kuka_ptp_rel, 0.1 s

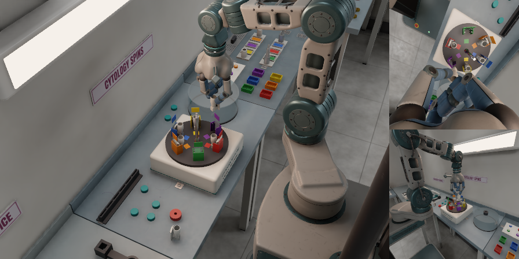R joints 60 -56 -6 120 1 66 14, 424 -167 240, 0 -1 -100, 95 -31 0, 14, tips 0 -17 158, -23 0 96, 0 16 158, 16 0 128. Torso joints 587. Base. Camera 25 736 1055, 33 -64 -69, -89 -45 -1

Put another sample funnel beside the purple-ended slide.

PTP_REL {A1 -0.27, A2 -0.10, A3 1.25, A4 2.13, A5 0.08, A6 -3.38, A7 0.84}
GRIP(0.1)
